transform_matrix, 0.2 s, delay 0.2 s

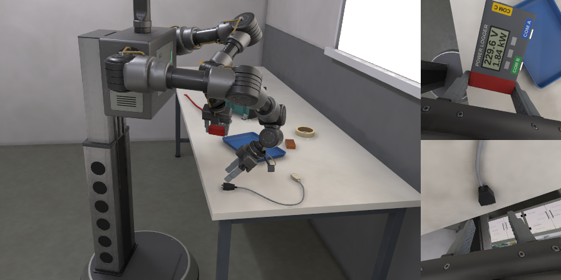R 410 -147 862, -66 -6 -75, 8 -100 1, 60. L 330 77 934, -1 40 -92, 100 -6 -4, 70. Base. Camera 522 -1374 1538, -14 90 -40, 99 17 4
right matrix: 0.744 0.083 -0.663 0.410 0.058 -0.997 -0.059 -0.147 -0.666 0.005 -0.746 0.862; gripper: 0.060
left matrix: 0.076 0.997 -0.015 0.330 0.916 -0.064 0.396 0.077 0.394 -0.044 -0.918 0.934; gripper: 0.070
base: 0.000 0.000 0.000

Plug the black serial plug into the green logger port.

right matrix: 0.744 0.083 -0.663 0.410 0.058 -0.997 -0.059 -0.148 -0.665 0.005 -0.747 0.851
left matrix: 0.076 0.997 -0.013 0.329 0.914 -0.064 0.400 0.076 0.398 -0.043 -0.916 0.935; gripper: 0.060
